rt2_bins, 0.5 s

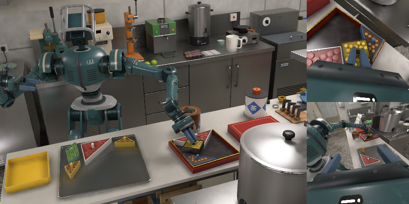R 431 -154 385, -13 96 -24, 98 16 10, 110. L 521 640 89, 46 52 -72, 75 -66 0, 13. Base. Camera 1985 559 1008, -90 -7 -43, -5 100 -6

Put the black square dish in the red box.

0 128 128 128 128 128 128 0 128 127 107 130 127 126 255 128 128 128
